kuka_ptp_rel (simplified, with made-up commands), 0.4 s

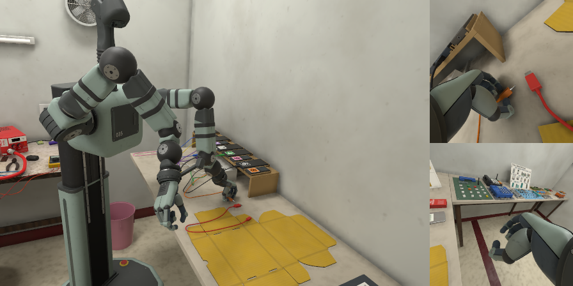R joints 135 2 25 113 62 0 99, 525 -263 202, 49 -1 -87, 0 -100 1, 11, tips 14 23 91, 15 56 92, 5 36 62, -8 34 55. L joints 108 -8 10 101 43 4 85, 482 250 -2, 11 -4 -99, -28 -96 1, 13, tips 14 -22 91, 15 -57 92, 5 -37 62, -8 -34 55. Torso joints 753. Base. Camera 824 -790 647, -36 87 -33, 91 41 8

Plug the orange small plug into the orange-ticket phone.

R: GRIP(11.4)
L: PTP_REL {A1 0.26, A2 -0.26, A3 0.31, A4 0.23, A5 0.24, A6 -0.22, A7 0.27}
L: GRIP(11.8)
L: SET_thumb({thumb_x 0.0, thumb_y -1.4, thumb_z 0.0})
